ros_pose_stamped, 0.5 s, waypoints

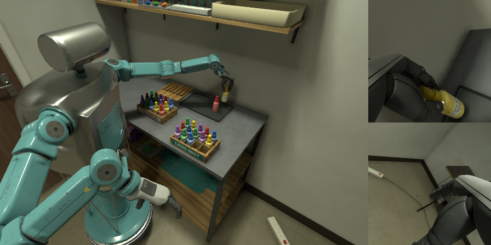R 439 -348 200, 0 0 -100, 100 0 0, 96, tips 15 -12 123, 21 106 124, 4 106 125. L 671 513 148, 0 0 -100, -85 -53 -1, 15, tips 16 -32 124, 23 -63 125, 6 -62 125. Base. Camera 548 -621 752, -10 78 -62, 99 14 1
right_pose: {position: {x: 0.4387, y: -0.3484, z: 0.2004}, orientation: {x: -0.706, y: -0.708, z: 0.000, w: 0.001}}
right_gripper: {position: 0.0960}
right_thumb: {thumb_x: 0.0150, thumb_y: -0.0120, thumb_z: 0.1231}
right_index: {index_x: 0.0212, index_y: 0.1056, index_z: 0.1243}
right_middle: {middle_x: 0.0040, middle_y: 0.1063, middle_z: 0.1253}
left_pose: {position: {x: 0.6710, y: 0.5130, z: 0.1479}, orientation: {x: -0.874, y: 0.487, z: -0.001, w: 0.002}}
left_gripper: {position: 0.0155}
left_thumb: {thumb_x: 0.0156, thumb_y: -0.0320, thumb_z: 0.1237}
left_index: {index_x: 0.0234, index_y: -0.0627, index_z: 0.1253}
left_middle: {middle_x: 0.0065, middle_y: -0.0623, middle_z: 0.1253}
base: {forward: 0.0000, left: 0.0000, turn_left: 0.000}

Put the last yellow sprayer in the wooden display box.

right_pose: {position: {x: 0.4385, y: -0.3485, z: 0.2004}, orientation: {x: -0.706, y: -0.708, z: 0.000, w: 0.001}}
left_pose: {position: {x: 0.6361, y: 0.4078, z: 0.2180}, orientation: {x: -0.774, y: 0.633, z: -0.002, w: 0.005}}
left_gripper: {position: 0.0003}
left_thumb: {thumb_x: 0.0172, thumb_y: -0.0518, thumb_z: 0.1163}
left_index: {index_x: 0.0217, index_y: -0.0523, index_z: 0.1220}
left_middle: {middle_x: 0.0060, middle_y: -0.0520, middle_z: 0.1211}
